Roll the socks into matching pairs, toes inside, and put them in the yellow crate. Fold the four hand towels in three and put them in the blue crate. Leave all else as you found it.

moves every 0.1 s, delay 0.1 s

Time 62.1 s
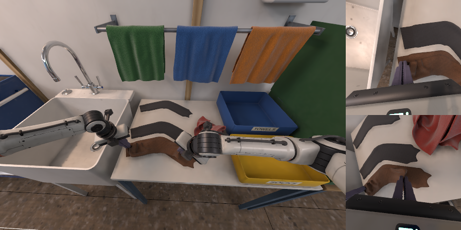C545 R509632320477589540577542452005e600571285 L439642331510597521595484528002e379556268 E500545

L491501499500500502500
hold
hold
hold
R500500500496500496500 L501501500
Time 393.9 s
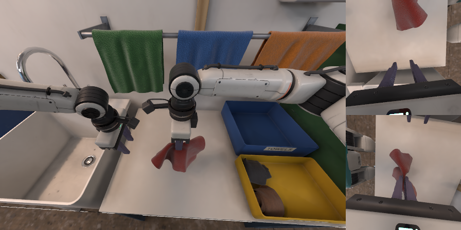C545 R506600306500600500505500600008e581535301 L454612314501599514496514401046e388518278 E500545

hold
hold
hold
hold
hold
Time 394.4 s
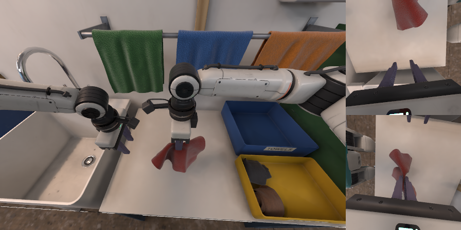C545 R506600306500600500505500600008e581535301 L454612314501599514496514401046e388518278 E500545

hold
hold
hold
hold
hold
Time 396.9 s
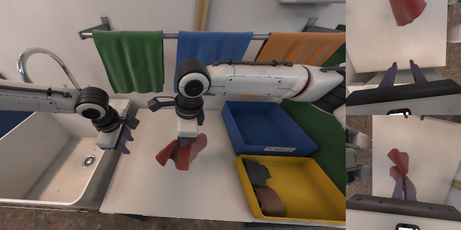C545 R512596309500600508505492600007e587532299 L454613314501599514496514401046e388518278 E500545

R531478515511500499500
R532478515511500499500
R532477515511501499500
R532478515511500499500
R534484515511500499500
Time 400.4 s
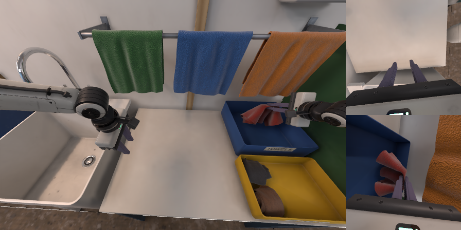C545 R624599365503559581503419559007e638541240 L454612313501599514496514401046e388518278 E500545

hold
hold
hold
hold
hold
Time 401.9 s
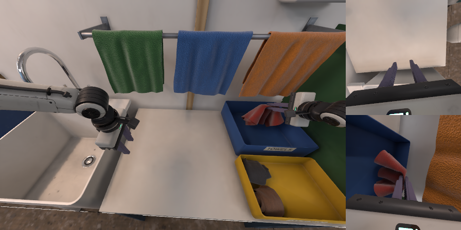C545 R624599366504558581503419558007e638541240 L454612314501599514496514401046e388518278 E500545

hold
hold
hold
hold
hold
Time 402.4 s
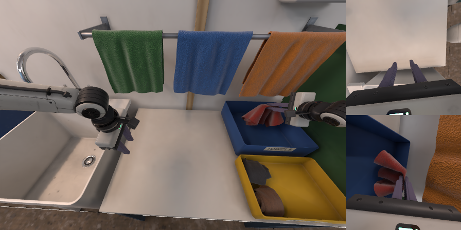C545 R624599366504558581503419558007e638541240 L454612314501599514496514401046e388518278 E500545

hold
hold
hold
hold
hold
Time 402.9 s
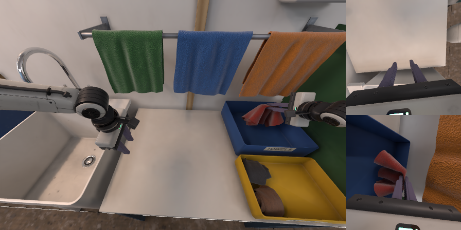C545 R624599366504558581503419558007e638541240 L454612314501599514496514401046e388518278 E500545

hold
hold
hold
hold
hold
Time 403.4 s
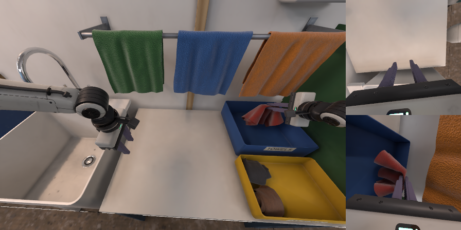C545 R624599366504558581503419558007e638541240 L454612314501599514496514401046e388518278 E500545

hold
hold
hold
hold
hold
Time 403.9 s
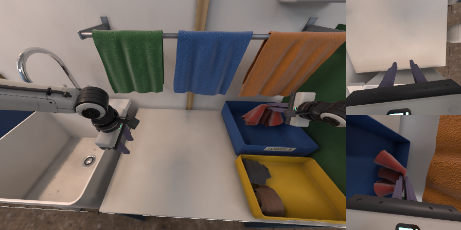C545 R624599366504558581503419558007e638541240 L454612314501599514496514401046e388518278 E500545

hold
hold
hold
hold
hold
R500501499
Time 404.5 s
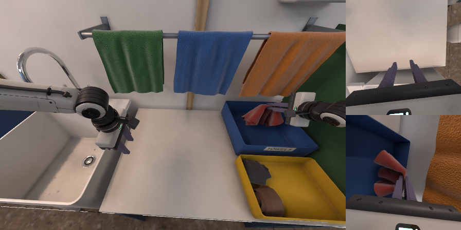C545 R624599366504558581503419558007e638541240 L454612314501599514496514401046e388518278 E500545

R500506497499500500500
R500513496498500500500
R500516495497500500500
R500516495497500500500
R500515494497500500500
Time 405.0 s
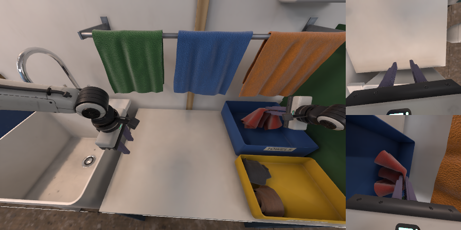C545 R624605364504562579503421562007e638541241 L454612314501599514496514401046e388518278 E500545

R500516494497500500500
R500517491496500500500
R499518488494500500500
R499518487492500501500
R499518487492500501500
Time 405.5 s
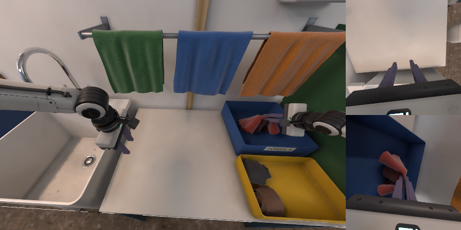C545 R624615359503568573503427568007e638542241 L454612314501599514496514401046e388518278 E500545

R499519487492500500500
R499519487492500500500
R499518486491500501500
R499517485489500501500
R499516485489500500500
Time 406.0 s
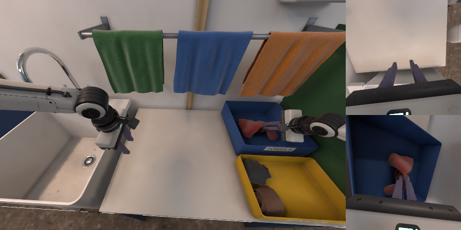C545 R624625351503579561504439579007e637542242 L454612314501599514496514401046e388518278 E500545

R499516486489500500500e499497509
R499516485489500501500
R499514486489500501500
R500515486489500500500
R499512487490500500500
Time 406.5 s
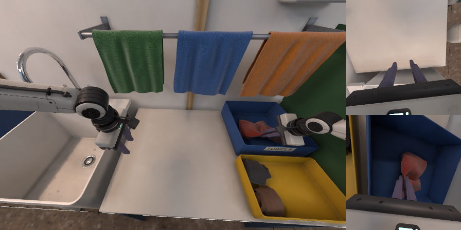C545 R623633343502590544504456590007e636542246 L454612314501599514496514401046e388518278 E500545

R499511487490500501500
R499511488491500501500
R500511489491500500500
R499510489491500500500
R499506493
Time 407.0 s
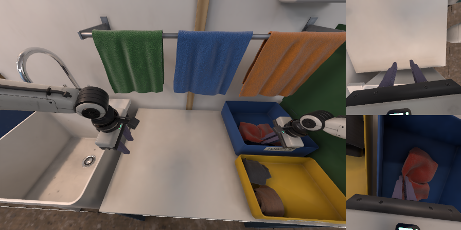C545 R623640337501596527505473596007e635543251 L454612314501599514496514401046e388518278 E500545

R500502497498500500500
hold
hold
hold
R500501504501500500500
R500501507502500500500
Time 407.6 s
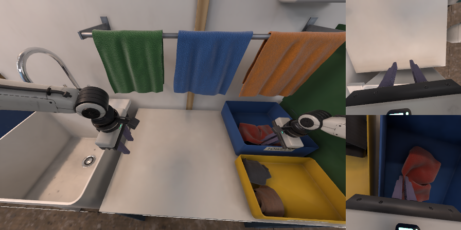C545 R623640336501597525505475597007e635543252 L454612314501599514496514401046e388518278 E500545

R501501509503500500500
R501502509503500500500
R500502508503500500500
R500502509503500500500
R501502509504500500500
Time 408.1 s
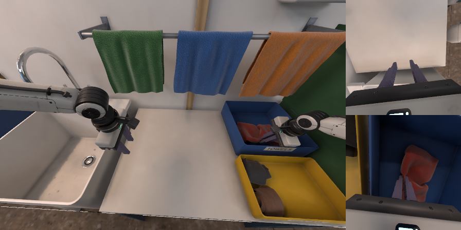C545 R623641340501595530505470595007e634544253 L454612314501599514496514401046e388518278 E500545

R501501508504500500500
R501501505
hold
hold
hold
R500501502499500500500
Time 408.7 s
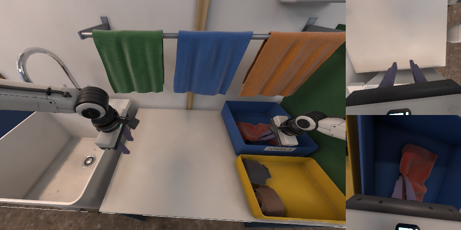C545 R623641343501594534505466594007e634544254 L454612314501599514496514401046e388518278 E500545

R500501504498500500500
R500501506498500500500
R500501506498500500500
R500501506498500500500
R500501506498500500500
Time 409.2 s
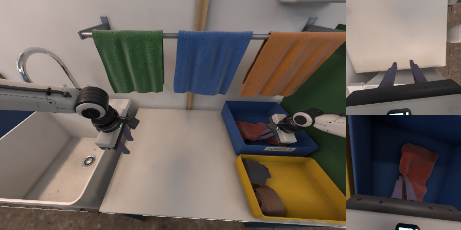C545 R623641345502595531505469595007e633545257 L454612314501599514496514401046e388518278 E500545

hold
hold
hold
hold
R500500493498500501535
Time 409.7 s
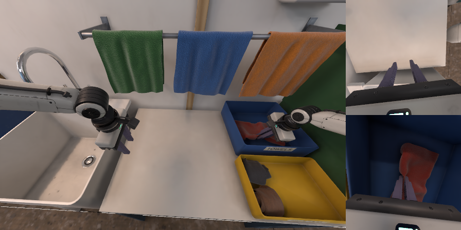C545 R623641347502596529505471596007e631545260 L454612314501599514496514401046e388518278 E500545

R500498487495500501500
R500498490
R500498496
R500494497
R499488495
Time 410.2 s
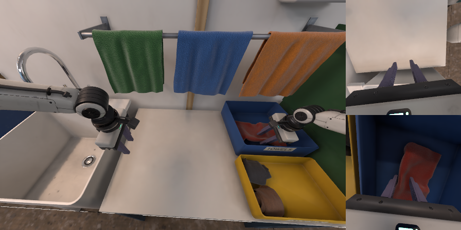C545 R623640342501597525505475597042e632544258 L454612314501599514496514401046e388518278 E500545

R499486493
R500485493
R499477494501500500500
R497468493502500500500
R496464492503500500500
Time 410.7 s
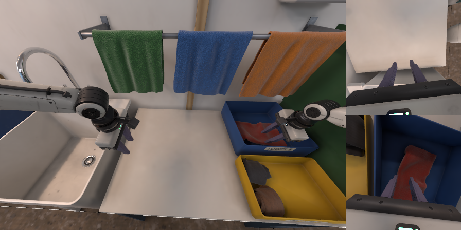C545 R623629339501597526505474596042e635542252 L454612314501599514496514401046e388518278 E500545

R496464492503500500500
R497465493502500500500
R497467494502500500500
R498480496
hold
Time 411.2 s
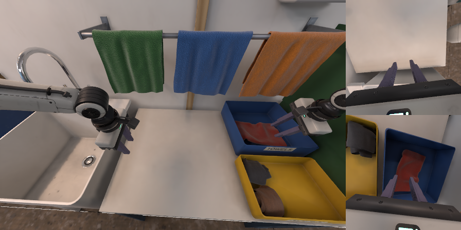C545 R621610335502595531505468595042e638539242 L454612314501599514496514401046e388518278 E500545

hold
hold
R499500500
R498500501 B499500499
R498500502500499500500 L501500501 B499500498
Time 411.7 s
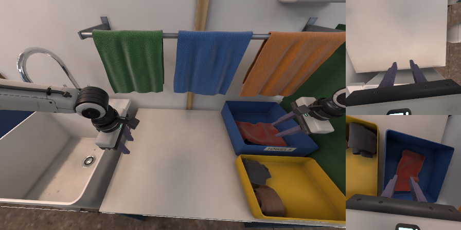C545 R621610335501595531505469595042e638539241 L454612314501599514496514401046e388518278 E500545

L502500501 B500500496
R498500502 L503500501500501500500 B501500494
R497500504 L503500501 B500500492
R496500505500499500500 L502500501 B500500491
R494500505500498500500e499498506 L502500501500501500500 B500500489
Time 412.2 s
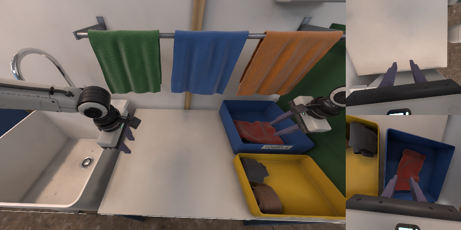C545 R620610336501595531504469595042e637539243 L455612314501599514495514401046e389518278 E500545

R492500507500498500500e499497507 L503500502 B500500487
R491501508500498500500e498496509 Le502499501 B500500486
R490501509500498500500 L502500501 B500500485
R489499511500497500500 L502500501500501500500 B500500484
R487500511500497500500 L503500501 B500500483
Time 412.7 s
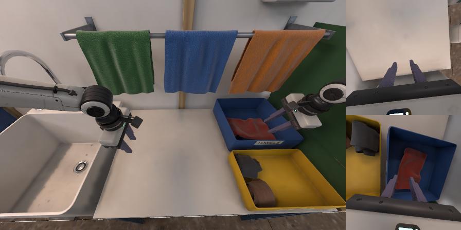C545 R615610341500595531500469595042e636537248 L456612315501599514494514401046e390517279 E500545

R486500512500497500500 B500500481
R486500513500497500500 L502500500 B500500480
R484500513500497500500 L502500501500501500500 B500500479
R482500514501496500500 B500500479
R482500515501496500500 L501500501 B500500478
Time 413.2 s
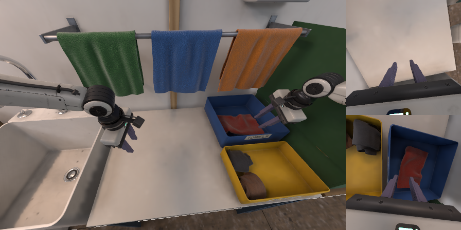C545 R606610348498595531494469595042e633537257 L457612315501599514492514401046e391517280 E500545

R481500514500496500500 B500500477
R480500514500496500500 L501500500 B500500477
R479500515500496500500 L501500500 B500500477
R478499515500495500500 B500500476
R478500515500495500500 L501500500 B500500476
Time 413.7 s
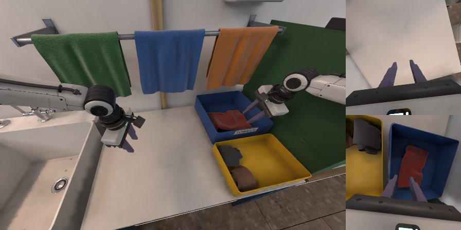C545 R595610356495595531486469594042e628536267 L458612315501599514492514401046e391517280 E500545

R478500514500496500500 B500500477
R476500514500496500500e487496517 B500500477
R476500513501495500500 B500500477
R478499513501495500500 B500500477
R478500512500496500500 L499499500 B500500478
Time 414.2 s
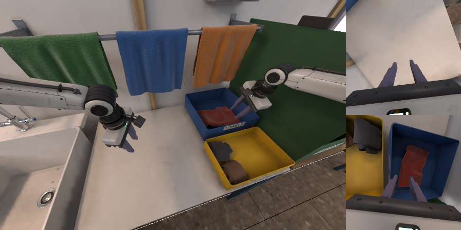C545 R582610363493595530477469592042e621535277 L458612315501599514492514401046e391517280 E500545

R477500512500496500500 B500500479
R476500511500496500500 L499500500 B500500480
R478500510500496500500 L499500500 B500500480
R479500510500496500500 L498500499 B500500481
R480500509501496501500 B500500483
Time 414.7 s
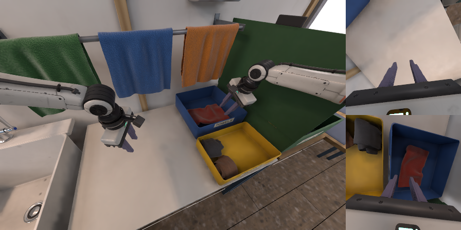C545 R569610370490595529470469590042e612536285 L457612315501599514492514401046e391517280 E500545

R480500508501496501500 L498500499500499500500 B500500484
R481500508500497500500 L498500499 B500500485
R483500507500497500500e486497511 L498500499 B500500487
R484500506500497500500 L498501499 B500500488
R485499505500497500500 L498501499500499500500 B500500490
